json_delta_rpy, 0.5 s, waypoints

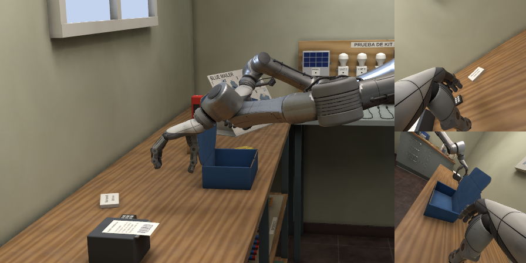R 738 -296 139, 6 15 -99, 37 92 16, 80, tips 11 3 134, 25 99 136, 7 99 136, -12 100 131. L 831 290 139, 16 2 -99, -98 -13 -16, 74, tips 11 -6 134, 25 -96 136, 6 -96 135, -11 -97 132. Base. Camera 419 1776 566, 22 -95 -21, -98 -22 -3

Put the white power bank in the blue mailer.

{"right": {"position": {"x": 1.9, "y": 1.0, "z": -1.3}, "rotation": {"roll": 0.0, "pitch": 0.1, "yaw": 0.0}, "thumb": {"thumb_x": 0.4, "thumb_y": 0.3, "thumb_z": -0.1}, "index": {"index_x": 0.0, "index_y": 0.2, "index_z": 0.0}, "middle": {"middle_x": 0.0, "middle_y": 0.2, "middle_z": 0.0}, "ring": {"ring_x": 0.0, "ring_y": 0.2, "ring_z": 0.0}}, "left": {"position": {"x": 2.0, "y": 1.0, "z": -2.1}, "rotation": {"roll": 0.0, "pitch": 0.1, "yaw": 0.0}, "thumb": {"thumb_x": -0.5, "thumb_y": -0.3, "thumb_z": 0.1}, "middle": {"middle_x": 0.0, "middle_y": 0.2, "middle_z": 0.0}, "ring": {"ring_x": 0.0, "ring_y": 0.2, "ring_z": 0.0}}, "base": {"forward": 66.1, "left": 57.2, "turn_left": -9.1}}
